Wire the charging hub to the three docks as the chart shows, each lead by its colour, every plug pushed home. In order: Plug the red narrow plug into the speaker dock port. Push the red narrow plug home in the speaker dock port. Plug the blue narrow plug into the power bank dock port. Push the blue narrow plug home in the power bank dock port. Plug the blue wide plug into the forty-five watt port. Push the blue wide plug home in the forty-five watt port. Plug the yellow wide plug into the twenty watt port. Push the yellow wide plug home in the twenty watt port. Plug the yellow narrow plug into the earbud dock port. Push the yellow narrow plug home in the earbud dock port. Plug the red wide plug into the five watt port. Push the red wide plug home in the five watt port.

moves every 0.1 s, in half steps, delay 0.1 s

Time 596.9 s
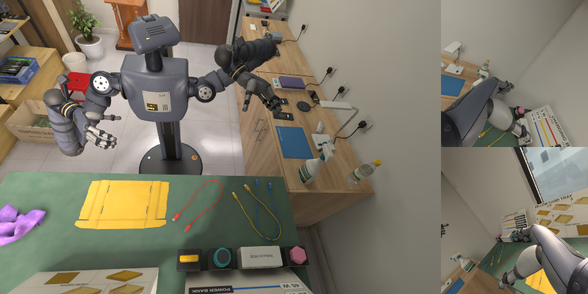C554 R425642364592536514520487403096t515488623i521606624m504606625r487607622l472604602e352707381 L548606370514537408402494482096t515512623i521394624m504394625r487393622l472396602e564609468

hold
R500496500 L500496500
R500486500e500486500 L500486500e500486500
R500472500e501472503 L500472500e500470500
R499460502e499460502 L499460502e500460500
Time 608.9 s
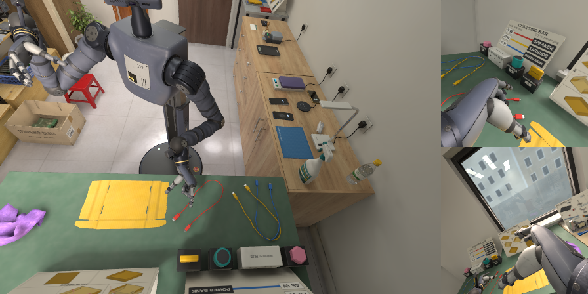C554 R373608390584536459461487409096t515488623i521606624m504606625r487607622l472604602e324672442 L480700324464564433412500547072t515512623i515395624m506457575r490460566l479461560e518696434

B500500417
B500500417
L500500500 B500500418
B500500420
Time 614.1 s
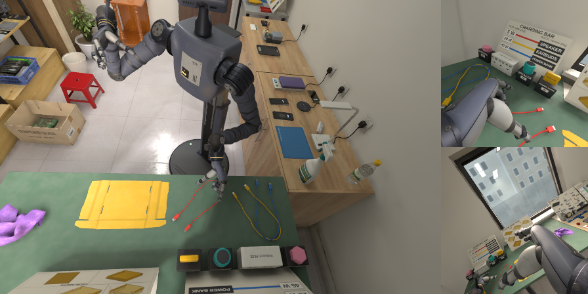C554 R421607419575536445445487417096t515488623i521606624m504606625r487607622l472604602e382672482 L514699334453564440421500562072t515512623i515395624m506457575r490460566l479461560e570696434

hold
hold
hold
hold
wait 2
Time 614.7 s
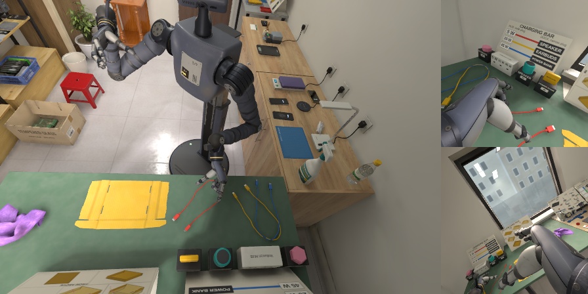C554 R421607419575536444445487417096t515488623i521606624m504606625r487607622l472604602e382672483 L514699334453564440421500562072t515512623i515395624m506457575r490460566l479461560e570696434

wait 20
L489504485503500499500t500496501i500510502
L476510464507500494500t500488501i500517499
L461518443513500490500i500516496e453522422
L451524430516500487500t500489499i500512488e439518403
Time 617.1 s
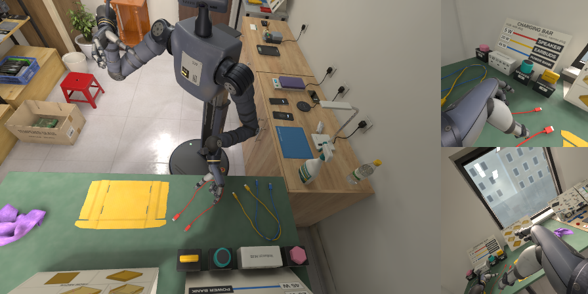C554 R421607419575536444445487417096t515488623i521606624m504606625r487607622l472604602e382672483 L509702327455569443421500562053t515502624i515412623m506457575r490460566l479461560e563699424

L451526430520500483500t500490494i501512485e433512400
L458528439526500480500t500487486i501511488e434504409
L470536457526500480500t500489484i501510494e446498432
L484542476523498481500t501489489i501508499e463496454
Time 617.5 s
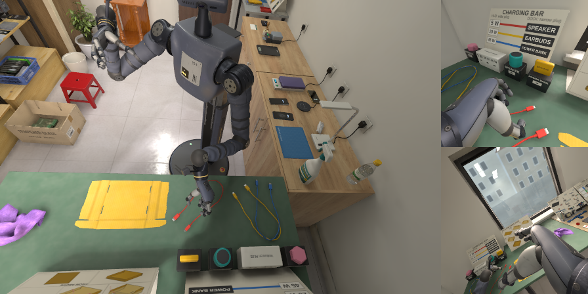C554 R421607419575536444445487417096t515488623i521606624m504606625r487607622l472604602e382672483 L501708315464582454421500562032t516488615i516425608m506457575r490460566l479461560e552700408

L493536491516500487500t501489495
L499522497509500493500t501493499i500501500
L500510500506500496500t500497498i501506498m500500499r500500499l500500499
L500504500t500502500i500501500m500499500r499500500
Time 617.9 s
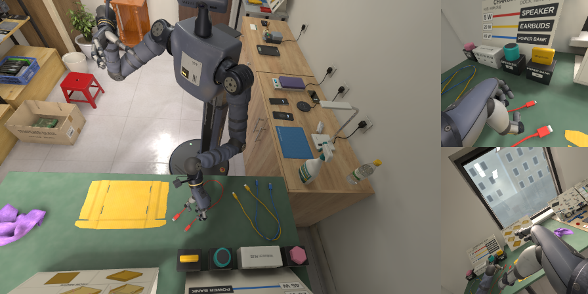C554 R421607419575536444445487417096t515488623i521606624m504606625r487607622l472604602e382672483 L500715314472589464421500561018t517477607i517431608m506457574r490460566l479461560e547700401

Lt500499500m500499500
Lt500496499i500503499m500500499r500500499
L499502497t500497500i500499500m500501500r501500500
L494514484t501498500l500500501
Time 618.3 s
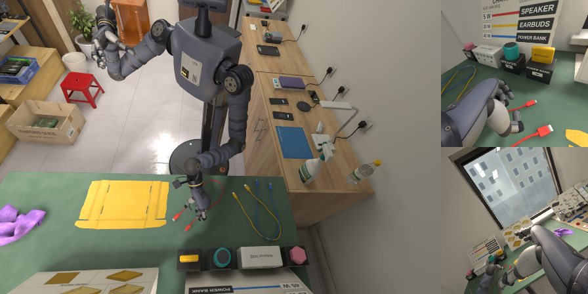C554 R421607419575536444445487417096t515488623i521606624m504606625r487607622l472604602e382672483 L500716313472589464421500561015t517475606i517434607m506456573r490460565l478461559e546700401

L487530469500502500500m500500501r500500501
L482550455
L480564450500502500500
L485556468
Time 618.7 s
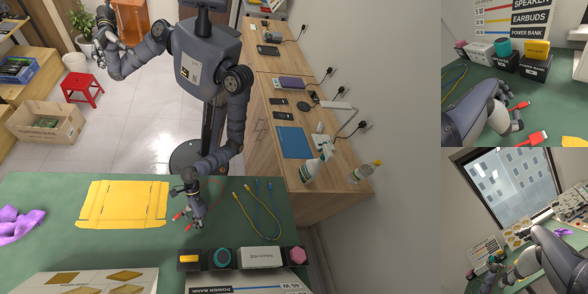C554 R421607419575536444445487417096t515488623i521606624m504606625r487607622l472604602e382672483 L496724306472589465422500562015t518474606i517432608m506457574r490460566l478461560e543699398

L496540490497502501500
L502520501
L503516503t499501501
L502516501503500499500e506498496
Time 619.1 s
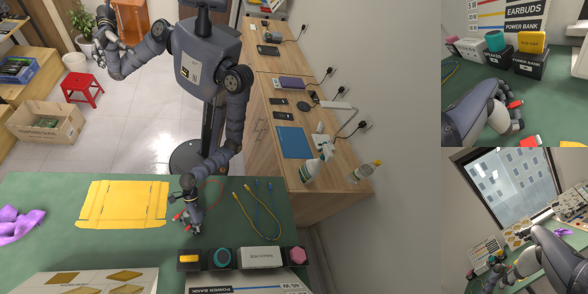C554 R421607419575535444445486417096t515488623i521606624m504606625r487607622l472604602e382672483 L495729303471588463423501563014t519473606i518432607m506457574r490460566l478461560e541699398

Lt497501501
hold
L501514503t498497501i500503501
L501510503t498496501i500504501
L503506503
